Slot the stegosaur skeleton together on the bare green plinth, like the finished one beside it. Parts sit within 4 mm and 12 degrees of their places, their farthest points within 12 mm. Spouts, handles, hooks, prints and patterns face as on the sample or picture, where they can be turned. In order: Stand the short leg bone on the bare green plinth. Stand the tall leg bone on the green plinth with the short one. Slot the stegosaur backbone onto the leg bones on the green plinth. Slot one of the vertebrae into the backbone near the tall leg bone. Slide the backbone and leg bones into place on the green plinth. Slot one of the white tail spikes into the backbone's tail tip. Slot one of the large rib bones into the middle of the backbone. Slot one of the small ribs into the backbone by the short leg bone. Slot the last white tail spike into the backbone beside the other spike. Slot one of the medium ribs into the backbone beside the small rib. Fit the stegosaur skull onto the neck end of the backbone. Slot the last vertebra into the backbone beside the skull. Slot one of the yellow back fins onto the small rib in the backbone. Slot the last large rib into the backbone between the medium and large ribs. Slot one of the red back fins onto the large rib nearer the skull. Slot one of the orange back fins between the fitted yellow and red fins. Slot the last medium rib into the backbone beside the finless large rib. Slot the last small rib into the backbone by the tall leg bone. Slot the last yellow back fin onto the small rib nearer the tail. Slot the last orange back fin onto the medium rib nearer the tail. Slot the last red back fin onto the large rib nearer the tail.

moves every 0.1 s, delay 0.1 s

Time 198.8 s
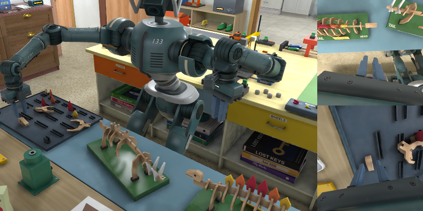C529 R352675535500600499557501582031e375605606 L548621448499600500440500580015e599598494

R500500500
hold
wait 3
R499500500
hold
hold
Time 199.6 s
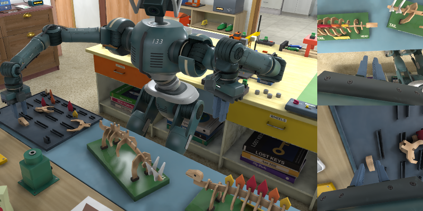C529 R352676535499600499557501582031e375605605 L548621448499600500440500580015e599598494

hold
R500502500
R499505500
R499509500
R500511500
R500512500
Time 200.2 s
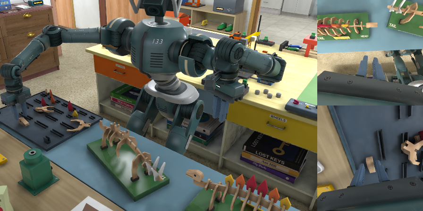C529 R351678535499600499557501582031e375606605 L548621448499600500440500580015e599598494

R500510500
R500508500
R500505500
hold
hold
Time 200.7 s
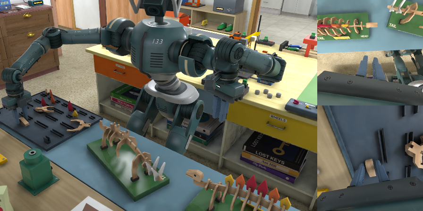C529 R351683535499600499557501582031e376608604 L548621448499600500440500580015e599598494

R500500500500500500469
hold
hold
hold
hold
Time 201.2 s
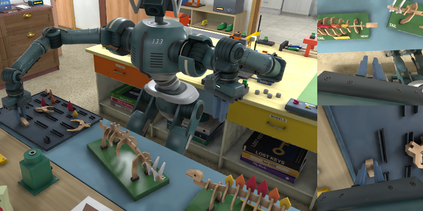C529 R351683535499600499557501582017e376608604 L548621448499600500440500580015e599598494

hold
R500493500 L499499500
R501485499500499500500 L498498500e500495501
R506479497500495500500 L496498500
R512480496500490499500 L494499500500500500485
R517485495500485499500 L491502500
R521491494500482500500 L489503500
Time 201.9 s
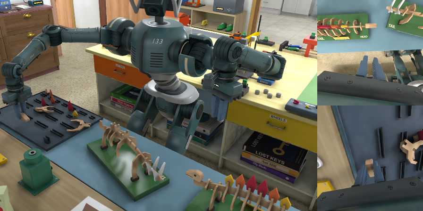C529 R354675534499600499551501586017e375605605 L546620448500600500440500580013e598596494

R522494494500481500500 L488505500
R522494493500481500500 L487506500
R522494493500481500500 L485507500
R522495493500481500500 L484507500
R522495494500481499500e501495497 L483508500
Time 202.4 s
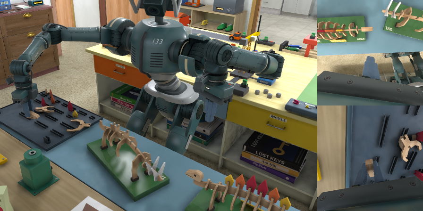C529 R365671531499600499520501598017e376603605 L540623448500600500440500580000e596594492

R522494494500482499500e501494496 L482509500
R522494493500482500500e502495494 L481510501
R522495493500481500500e502495493 L481510501
R522495494500481500500e502496493 L482510500
R522493493500481500500e501498494 L481509500
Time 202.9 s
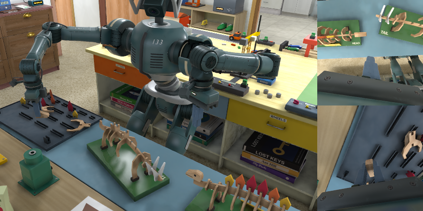C529 R375669528500600499489501599017e376601602 L531627449500600500440500580000e591592489

R522495494500481500500e502498491 L482511500
R521495493500481500500e502497493 L481510500
R522495493500481500500 L482511500
R522494493500481500500 L482510500
R522494494500482500500 L482511500
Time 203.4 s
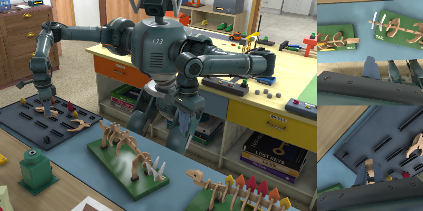C529 R388665524500600499453501588017e377599598 L520633449500600500440500580000e586590485

R522494493500482500500 L481511500
R522494493500481500500 L481510501
R522495493500481499500 L481510501
R522495494500481499500 L482510500
R522495494500481500500 L482511500
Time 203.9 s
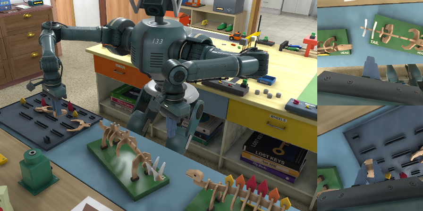C529 R398663520499600499428500569017e379598592 L512638449500600500440500580000e579589482

R522494493500481500500 L482511500
R522494493500481500500 L482511500
R522494494500481500500 L482511500
R522494494500481500500 L483511500e485497495
R522494493500482500500 L484510500
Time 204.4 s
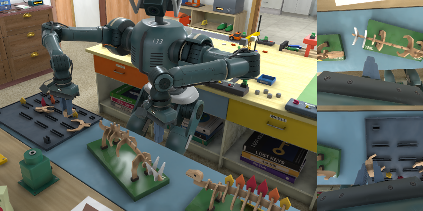C529 R410660517500600499409500540017e381597586 L502644449500600500440500580000e571588478

R522495493500482500500 L485509501
R522495493500481500500 L486509501
R521494493500481500500e509494486 L488508500
R521494494500481500500 L489507500
R522494494500481500500 L490507500
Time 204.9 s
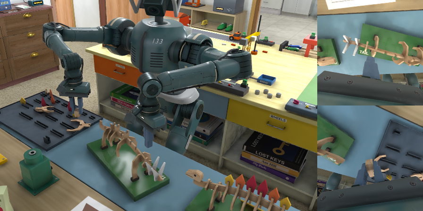C529 R423657513500600499400500504017e385595579 L493650450500600500440500580000e564588476

R523494493500481499500 L491506500
R522495493500482500500 L492505500
R522496494500482500500 L494505500
R522496494500481500500 L495505500
R521497493500481500500 L496504500
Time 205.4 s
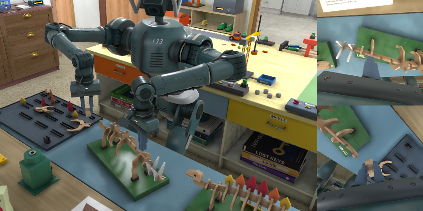C529 R434654510500600499405499470017e390594571 L489653450500600500440500580000e560589475

R520499494500483500500 L498503500
R517501495500485500500 L499505500
R514503496500488500500 L500509500
R510506497500491500500 L500510500
R507507498500494499500 L501509500
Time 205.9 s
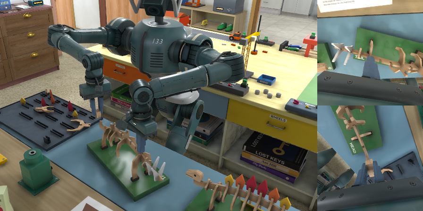C529 R443654507500600499417499445017e396595565 L488655450499600500440500580000e559590475

R503505499
hold
hold
hold
R500505500499500500500
R501509500
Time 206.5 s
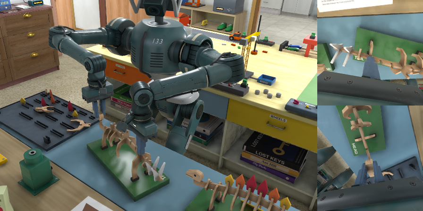C529 R446656506500600499421500439017e396596563 L488657450499600500440500580000e559590475

R500509500
R500506500
R501504501 L500506500
R502504502
R502505501
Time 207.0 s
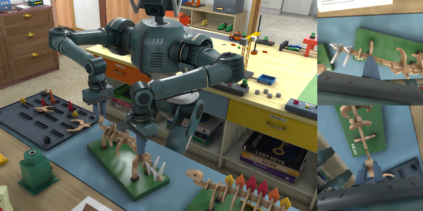C529 R446659506500600498421499439017e396597564 L488657450499600500440500580000e559590475

R501507500
R500510500
R499513500
R499513500
R499511500
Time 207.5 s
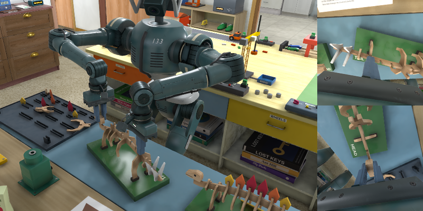C529 R446661506500600498421499439017e396599563 L488657450499600500440500580000e559591475

hold
R500509500
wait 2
R499505500
R499501500501500500514
R500500500
R500500499500500500500
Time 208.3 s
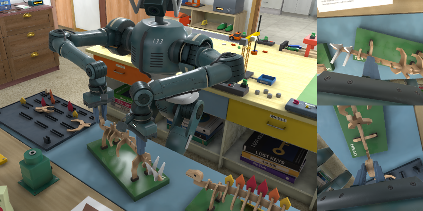C529 R446662507500600499421499439021e396599563 L488657450499600500440500580000e559591475

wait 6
R500501499
hold
hold
hold
R500499499 L501502500
R500497499 L501498500
R500491499 L501495500
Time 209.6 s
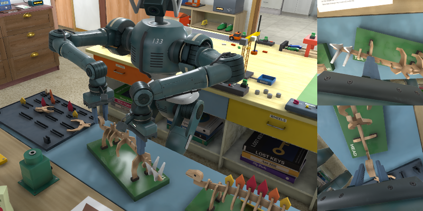C529 R446662506500600498421499439031e396599563 L488657450499600500440500580000e559590475

R498485502 L502492500
R490482511 L506491500
R480484522500500500484 L510490500
R470490532e474491535 L513488500
R464497539500499500500 L517486500
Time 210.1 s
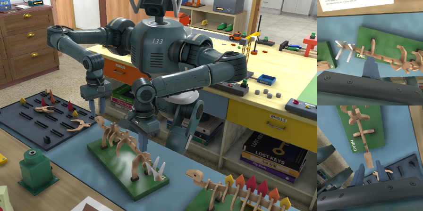C529 R442655511500600498421499439031e392595568 L490653450500600500440500580000e561589475

R462502542 L522485500
R461505543 L525484500
R461506543 L527484500
R462507543501499500500 L527484500e523497510
R462507542 L528484499
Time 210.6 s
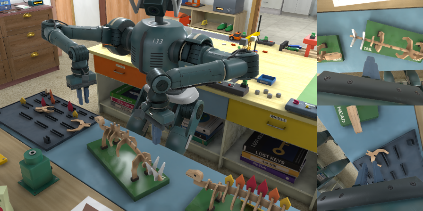C529 R425655530500600498421499438015e378596595 L500646449499600500440500580000e572589479

R462507542 L528485500
R462507542501499500500 L529485500
R461507542 L529485500
R461507542 L528485499
R462507542 L528486499
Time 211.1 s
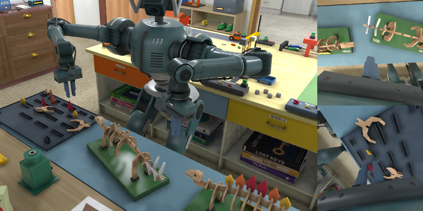C529 R405659552500600498422499437015e375601626 L515637449499600500440500580000e584590484

R462507542500499500500 L528485499
R462507542 L529485500
R462507542501499501500 L528486500
R461507542501499501500 L527486500
R462508542 L526487499
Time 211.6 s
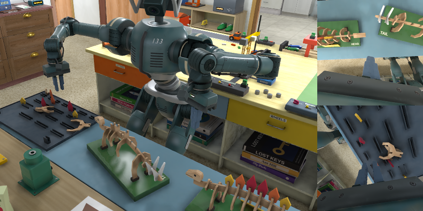C529 R383663577500600498423499436015e384607653 L532629449499600500440500580000e593593490

R462509541e521507530 L524488499
R463510540e519507524 L520490500
R465512538500499500500e517507519 L517492500
R470513533 L515493500
R476514526 L513494500
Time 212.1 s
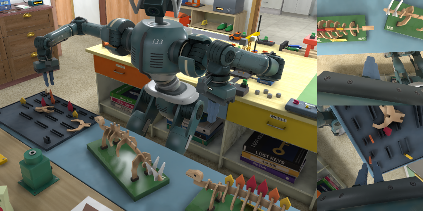C529 R365667596500600498424499435015e394610668 L542623448499600500440500580000e598596493

R484514517 L510496499
R491512510 L506498499
R497508504 L503499500
hold
R500500499
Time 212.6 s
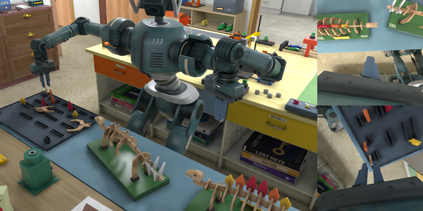C529 R356674607500600498424499435015e397610671 L548621448499600500440500580000e599597494

hold
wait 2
R499501500
R498503499500499501500
R498506499
R499507500
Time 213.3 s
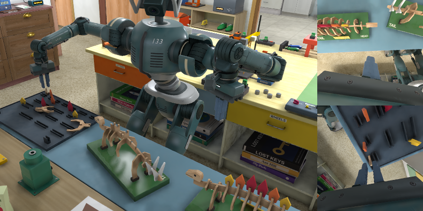C529 R355675606499600498425498434015e396610670 L548621448500600500440500580000e599597494

R500507501
R500506500
R500505500
hold
R500501500
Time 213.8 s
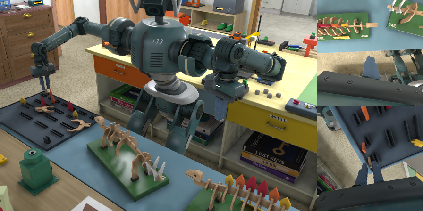C529 R355678606499600498425498434015e396610670 L548621448500600500440500580000e599597494

R500500500500500500485
hold
hold
hold
hold
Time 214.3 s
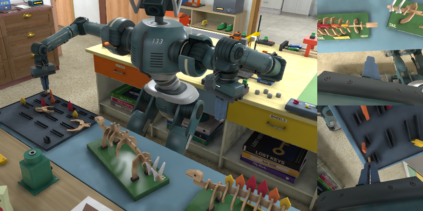C529 R355678606499600498425498434004e396610670 L548621448500600500440500580000e599597494

hold
R500493500 L498499500
R500484499 L495498500
R503472496500499500500 L491500500
R507464492500497499500 L487503500
R516461482500493499500 L483506500
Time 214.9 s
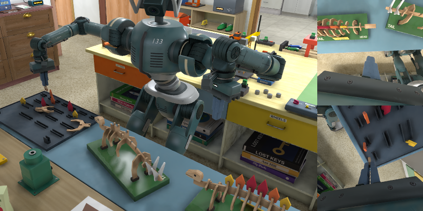C529 R356672606499600498425498434004e396610670 L546620448500600500440500580000e598596494

R524464473501489500500 L479508500
R530470466501486500500 L476511500e491491494
R534477463500485500500 L474513500
R536483460500484500500 L472514500
R537488459500484499500 L472516501
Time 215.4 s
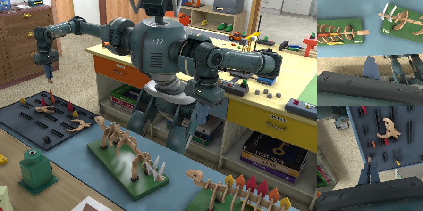C529 R370654590499600499442499419004e391608664 L533626448500600500440500580000e594593490

R537492458500484499500 L472516501
R538493459499484500500e482489462 L472515500
R538494459499483500500e483485459 L472515500
R537494459499483500500 L473516500
R537495459500483500500 L473516500
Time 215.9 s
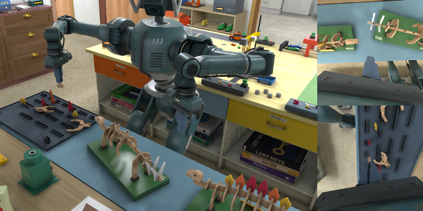C529 R390649568499600499469499405004e380603645 L518634449500600500440500580000e585589485

R538495458500483499500 L472516500
R538495458500484499500 L472516501
R538494458499484500500 L473516501
R537494459499483500500e503488444 L473516500e478496492
R537494459499483500500e508488444 L474516500
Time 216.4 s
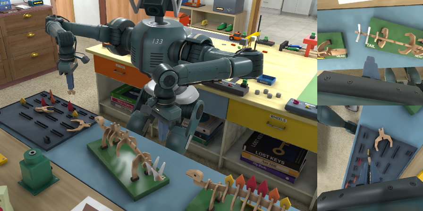C529 R409646546499600499499499400004e375596617 L504643449500600500440500580000e575588480

R537495459500483500500e512490444 L476515500
R538495458500484500500e516492445 L479514500
R538495458500484499500 L481512500
R538496459499483499500 L484510500
R538498459499483500500 L486509500
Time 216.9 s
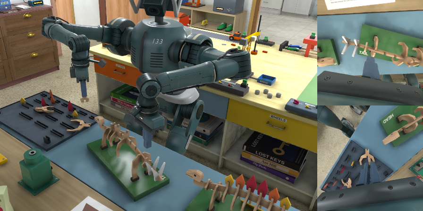C529 R429644524500600500529500404004e382591587 L492650450500600500440500580000e564588476

R537500459499483500500 L489508500
R536505460499484500500 L493507500
R534510463499485500500 L495506500
R528515470499488500500 L498507500
R520519478500491500500 L500509500
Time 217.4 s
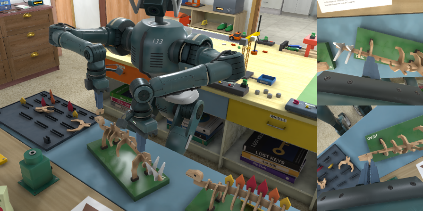C529 R448646503500600499555499417004e397593563 L488654450500600500440500580000e559589475

R510519487500495500500 L500509501
R504516494 L500508500
R501509498499499500500 L500505500
hold
hold
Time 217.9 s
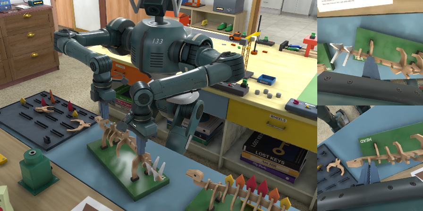C529 R452653498500600499561499421004e403597557 L488657450499600500440500580000e559590475

hold
R500502501501500500500
R500505502
R500507501501500500500e500500500
R499508500
R500508499 L500506500
R500509500
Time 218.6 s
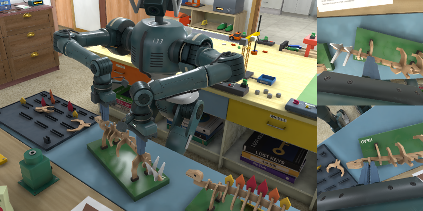C529 R452655499500600500561500421004e403598557 L488657450499600500440500580000e559590475

R500510500
R500512500
R500512500
R500511500
R500511500
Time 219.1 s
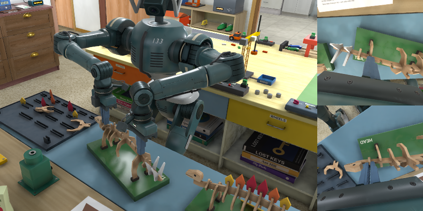C529 R452659499500600499561500421004e403600556 L488657450499600500440500580000e558590475

R500509499
R500507500
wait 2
R500504499
R500501499501500500510
R500501499501500500508
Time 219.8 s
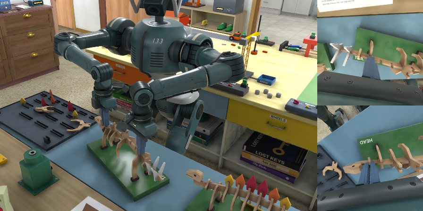C529 R452661499500600499561500421004e403601556 L488657450499600500440500580000e558590475

hold
R500500500
hold
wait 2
R499499499 L500502500
R499497499 L501498500
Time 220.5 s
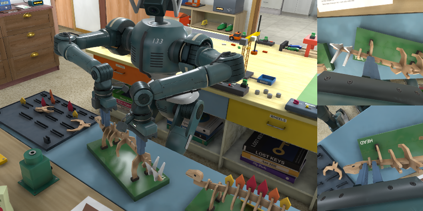C529 R452661499500600500561500421012e404601556 L488657450499600500440500580000e558590475

R499492500 L501496500
R497486502500501500500 L502493500
R488481508500503500500 L505491500
R477479515500505500503 L508490500
R465484523500507500500 L512489500
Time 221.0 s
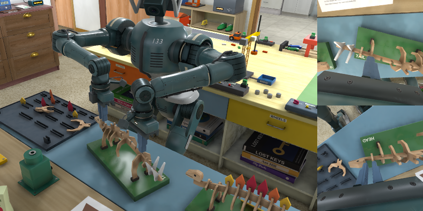C529 R449655501500600500559500419012e402598558 L489654450499600500440500580000e560589475

R458492529500508500500 L515488500
R454499531500508500500 L519487500
R454503531500508500500 L522486500
R454506531501509500500e474503543 L525485500
R455508531501509500500e477502545 L526485500
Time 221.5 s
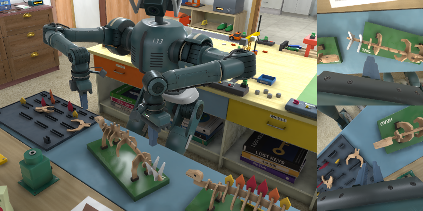C529 R426652516500600499547499412015e386596577 L499647449499600500440500580000e568588478

R455508531500509500500 L526485500
R454508531500509500500 L525485499
R454509531501509500500 L526486499
R455509530501508501500 L526486500
R455509530500508501500 L527486500
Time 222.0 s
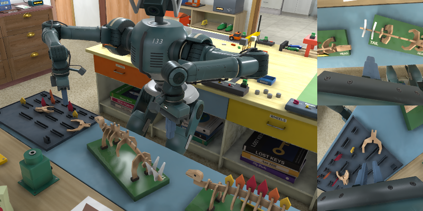C529 R405656531501600499533499406015e376599602 L511639449499600500440500580000e580589482

R455508531500509500500 L527486499
R454508531500509500500e499503539 L527487499
R455508531500509500500 L526486500e516501511
R455508530500509500500 L526486500
R454509531500509500500 L526486500
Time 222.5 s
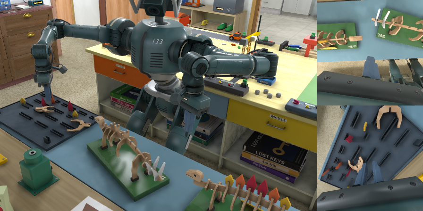C529 R379661549500600499516499401015e375602623 L527631449499600500440500580000e589591487

R454509531500508501500 L526488499
R455508530500509501500 L525488499
R455509530501509500500 L523488500
R455510530501509500500 L520490500
R456511530500508501500 L518491499
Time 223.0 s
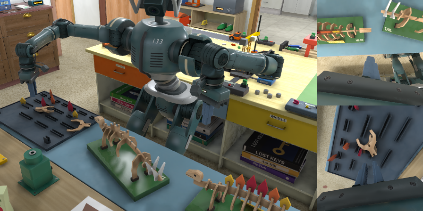C529 R355665565500600499500499400015e377605637 L540625448499600500440500580000e596594492

R459511528500508501500 L516492499
R465511524500507501500 L513494500
R472511519500505500500 L510495500
R480510513500504500500 L508497500
R488509508 L506498500
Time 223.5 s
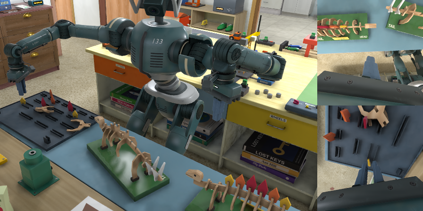C529 R337671578500600499488499401015e379607641 L547621448499600500440500580000e599596494

R495506503500501501500 L504499500
hold
R500500500
hold
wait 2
R501503500
